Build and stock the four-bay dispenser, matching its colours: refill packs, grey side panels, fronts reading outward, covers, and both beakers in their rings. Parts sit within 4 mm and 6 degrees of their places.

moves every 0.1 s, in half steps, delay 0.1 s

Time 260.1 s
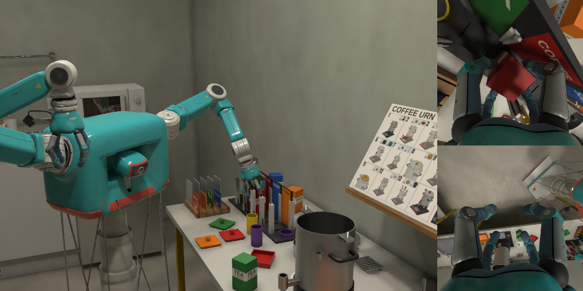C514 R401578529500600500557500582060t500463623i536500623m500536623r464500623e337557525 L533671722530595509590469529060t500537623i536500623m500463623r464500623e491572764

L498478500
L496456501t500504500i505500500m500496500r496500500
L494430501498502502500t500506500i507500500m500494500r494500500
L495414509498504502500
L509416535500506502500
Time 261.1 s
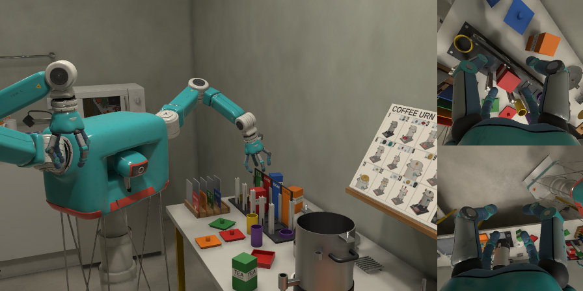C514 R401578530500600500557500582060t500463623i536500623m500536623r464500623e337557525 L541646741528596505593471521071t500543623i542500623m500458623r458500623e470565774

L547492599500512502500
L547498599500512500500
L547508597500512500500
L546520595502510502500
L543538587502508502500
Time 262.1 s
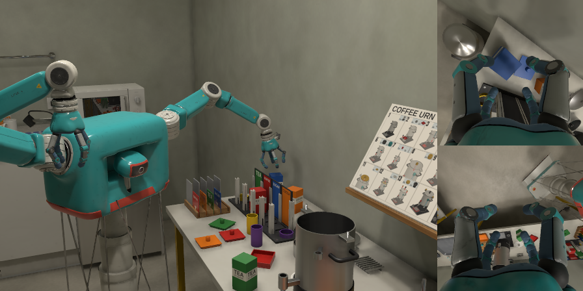C514 R401578530500600500557500582060t500463623i536500623m500536623r464500623e337557525 L562659781527596502596473509071t500543623i542500623m500458623r458500623e486571767

hold
hold
L500498500
hold
hold
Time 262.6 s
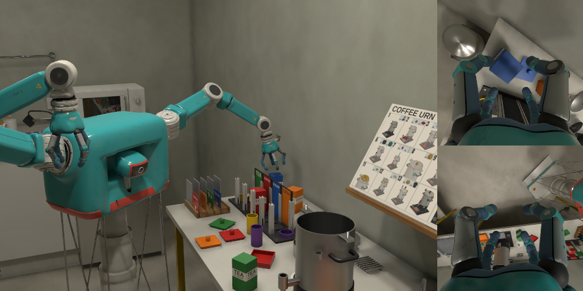C514 R401578530500600500557500582060t500463623i536500623m500536623r464500623e337557525 L562660782527596502596473509071t500543623i542500623m500458623r458500623e486571767

hold
hold
hold
L500500498
hold
hold
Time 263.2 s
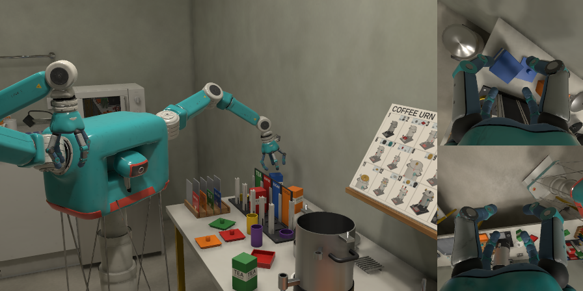C514 R401578530500600500557500582060t500463623i536500623m500536623r464500623e337557525 L562660781527596502596473509071t500543623i542500623m500458623r458500623e486571767

hold
L502516504
L507536505502500500500
L507550505
L504550501t500496500i496500500m500504500r504500500
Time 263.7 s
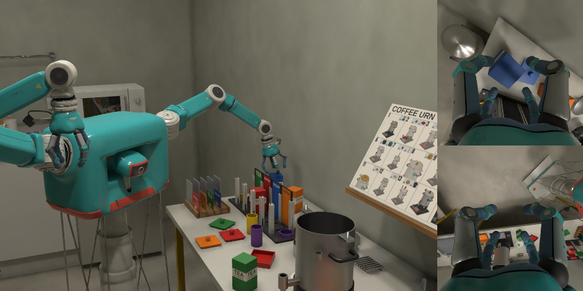C514 R402578530500600500557500582060t500463623i536500623m500536623r464500623e337557525 L563668782527596503596473509071t500542623i542500623m500458623r458500623e491574765

L500542502t500495500i495500500m500505500r505500500
L500528500t500495500i495500500m500505500r505500500
L500514500t500495500i495500500m500505500r505500500
Lt500495500i495500500m500505500r505500500
Lt500495500i495500500m500505500r505500500
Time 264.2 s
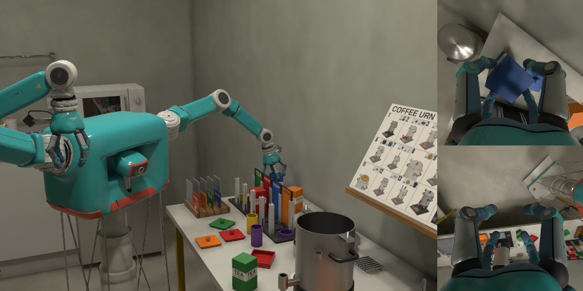C514 R401578530500600500557500582060t500463623i536500623m500536623r464500623e337557525 L563674782527596503596473509057t500535623i535500623m500464623r465500623e494578763

Lt500495500i495500500m500505500r505500500
Lt500500499i495500500m500500499r501500500
Lt500498500i499500500m500502500r501500500
L498494500t500494498i494500498m500508498r507500498
L498478500t500490498i489500497m500513497r513500497
L498460500t500489497i486500496m500516496r515500496
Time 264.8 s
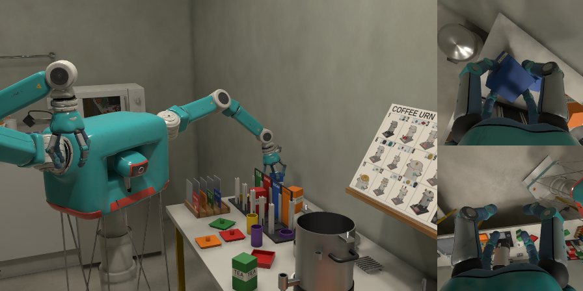C514 R402578530500600500557500582060t500463623i536500623m500536623r464500623e337557525 L563673782527596503596473509054t500533623i532500623m500466623r467500623e493577763

L498440498
L495424491500496498500r514500496
L491412475500494498500m500514496
L487404459500492498500
L483404446500492498500
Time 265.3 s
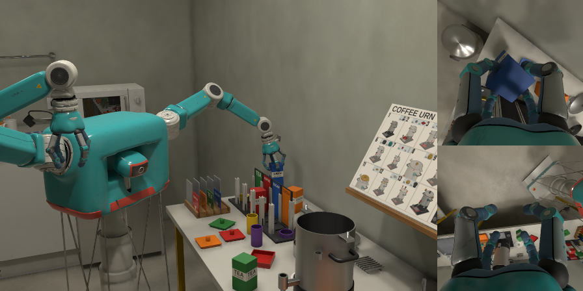C514 R401578530500600500557500582060t500463623i536500623m500536623r464500623e337557525 L562655778528596504595471512053t500532623i532500623m500466623r467500623e482569769

L479412434500492498500
L476422424500492498500
L475430416502492498500e467492512
L474436411501492496500e479498509
L474442407499492496500
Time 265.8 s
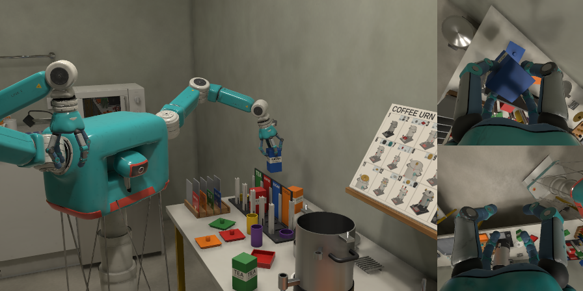C514 R401578530500600500557500582060t500463623i536500623m500536623r464500623e337557525 L555632756531595507593468519053t500532623i532500623m500466623r467500623e471565773

L471452403500492498500
L471458401500492498500
L471466397500492498500
L470474395500492498500
L470486395500492498500
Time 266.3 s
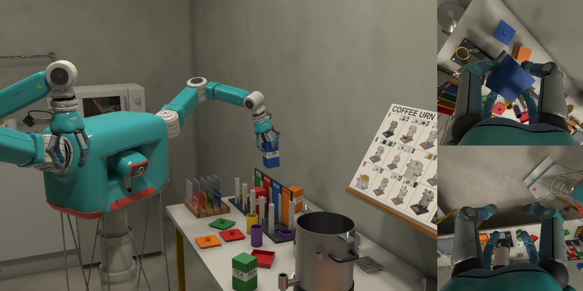C514 R401578530500600500557500582060t500463623i536500623m500536623r464500623e337557525 L548622729533594510590466525053t500532623i532500623m500466623r467500623e475564771

L470498395500492498500
L471518397500494498500
L474538405
L478564426500498500500
L486584451
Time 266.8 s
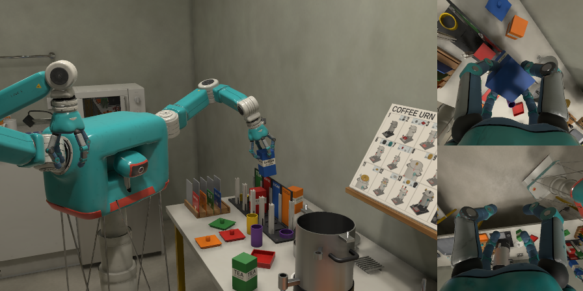C514 R401578529500600500557500582060t500463623i536500623m500536623r464500623e337557525 L541628705534593511589464529053t500532623i532500623m500466623r467500623e491567762

L493590477
L497586492
L500580498e524518483
L500578500
L500568500
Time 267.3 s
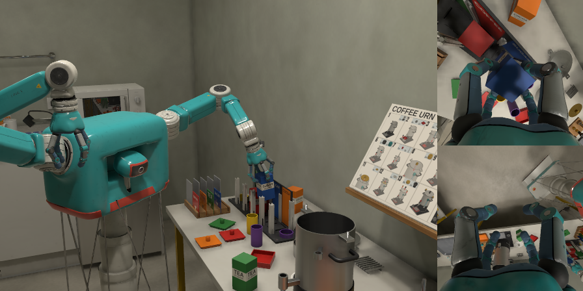C514 R401577530500600500557500582060t500463623i536500623m500536623r464500623e337557525 L540653700533594511589465530053t500532623i532500623m500466623r467500623e499573756

L498556502
L498530502
hold
hold
L500496500
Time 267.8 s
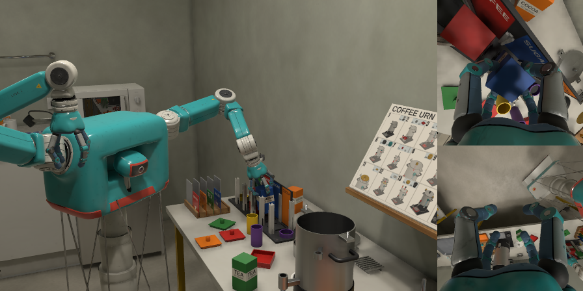C514 R401578529500600500557500582060t500463623i536500623m500536623r464500623e337557525 L539662701533594511589465530053t500532623i532500623m500466623r467500623e502576755

hold
hold
hold
L498508500
L498520500
L498526500500500498500
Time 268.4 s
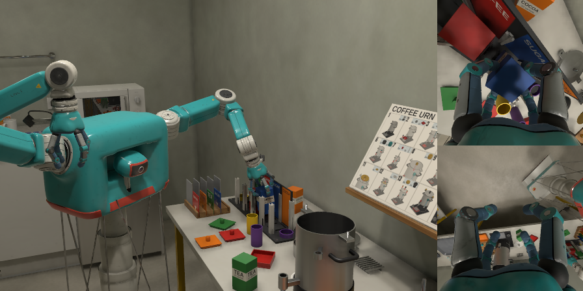C514 R401578530500600500557500582060t500463623i536500623m500536623r464500623e337557525 L540665700533594511589465530053t500532623i532500623m500466623r467500623e502577754

L498526502
L498522502
L500516500
L502512500500500502500m499514496
L504508501499500504500m499514496
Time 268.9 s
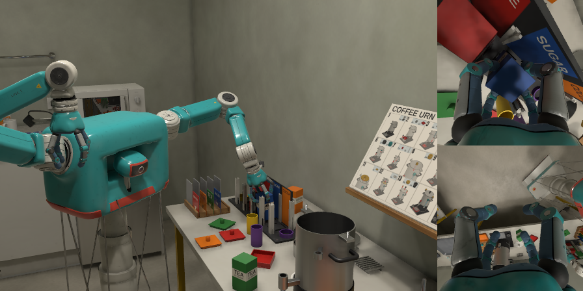C514 R401578530500600500557500582060t500463623i536500623m500536623r464500623e337557525 L540670701533594511589465530053t500532623i532500623m500466623r467500623e504580753

L504502501497500506500m499514496
L502500502497500508500t500493498i490500497m499511497r511500497
L502498502t500498499i497500499m500504499r504500499
Lt500501500i501500500m500499500r499500500
Lt500502500i502500500m500498500r498500500
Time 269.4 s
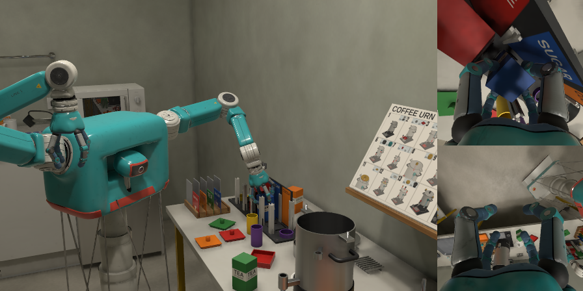C514 R401578530500600500557500582060t500463623i536500623m500536623r464500623e337557525 L541671701529595509590470530056t500534623i534500623m500464623r466500623e504580753

Lt500503500i503500500m500497500r497500500
hold
Lm500499500
hold
hold
L498482500
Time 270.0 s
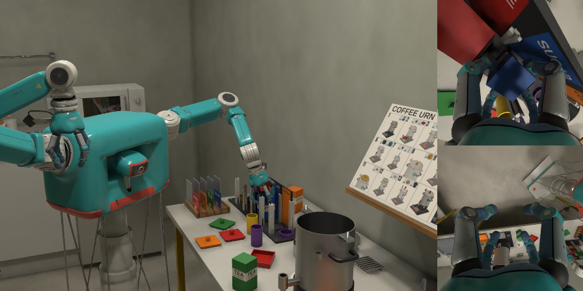C514 R401578530500600500557500582060t500463623i536500623m500536623r464500623e337557525 L540671701529595509590469530061t500537623i536500623m500463623r464500623e504580753

L496462501t500504500i505500500m500496500r496500500
L494438499t500506500i507500500m500495500r494500500
L492422501500498502500m500495500
L512416513498488502500
L534422528498478502500
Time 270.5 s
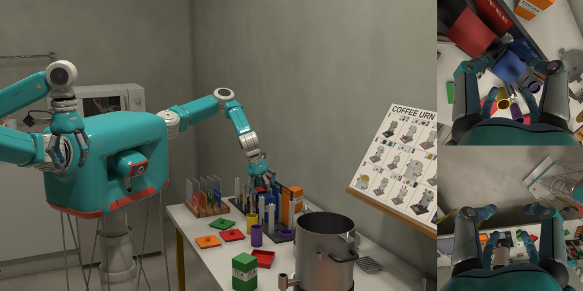C514 R401578529500600500557500582060t500463623i536500623m500536623r464500623e337557525 L541655702528595510589470533071t500542623i542500623m500458623r458500623e499574757

L556436543500474502500
L567454552500474502500
L576470557498472502500
L578484559498472502500
L578502559500474500500e518504482
